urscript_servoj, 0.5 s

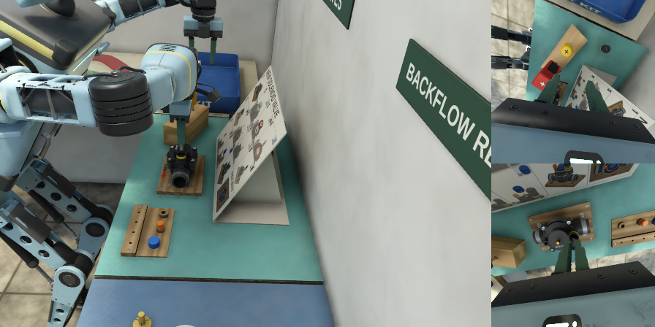R joints 132 27 -97 114 99 -84 81, 430 -77 142, 0 0 -100, 7 -100 0, 9. L joints 138 46 -85 111 -71 102 -12, 450 202 262, -1 0 -100, 98 18 -1, 50. Torso joints 367. Base. Camera 580 -1047 703, 2 84 -54, 100 3 8
servoj([2.2968, 0.4786, -1.6949, 1.9855, 1.7232, -1.4741, 1.4213]) # right
rq_move(235) # right
servoj([2.4101, 0.7948, -1.4893, 1.9376, -1.2406, 1.7758, -0.2055]) # left
rq_move(139) # left
set_torso([0.367])
set_base([0.000, 0.000, 0.0000])

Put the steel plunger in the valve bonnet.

servoj([2.2879, 0.4809, -1.6998, 1.9899, 1.7117, -1.4671, 1.4228]) # right
rq_move(255) # right
servoj([2.4105, 0.8008, -1.5244, 1.7834, -1.2952, 1.7949, -0.0197]) # left
set_base([0.000, 0.000, 0.0001])
